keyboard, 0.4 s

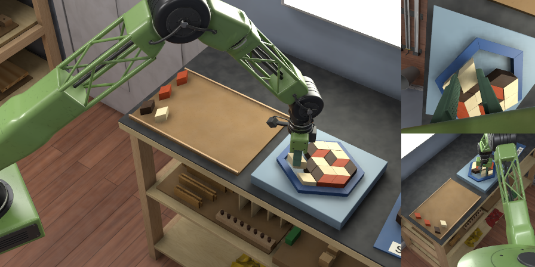R 223 1399 1288, 0 100 1, 14 -1 99, 31. Base. Camera 1485, -3 70 71, 100 4 0

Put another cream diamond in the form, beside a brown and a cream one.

> d3 f16 w1 x10
